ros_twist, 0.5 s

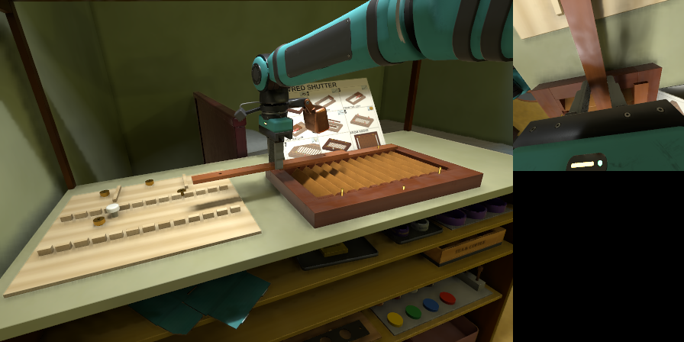R 630 257 100, 0 1 -100, 96 29 0, 31. Base. Camera -43 322 346, 93 -2 -37, -4 -100 -7

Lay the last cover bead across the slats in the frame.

twist: {linear: {x: -0.052, y: -0.237, z: 0.002}, angular: {x: 0.00, y: 0.00, z: -0.02}}
gripper: {position: 0.000}
cmd_vel: {linear: {x: 0.000, y: 0.000}, angular: {z: 0.000}}
